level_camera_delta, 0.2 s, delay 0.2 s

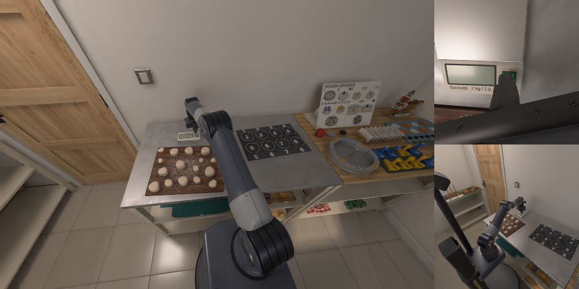R -142 650 698, -5 99 13, 92 -1 40, 0. Base. Head -10 48. Camera 707, 0 74 67, 100 0 0

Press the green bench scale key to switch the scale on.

R502516499500501500500 B500500500
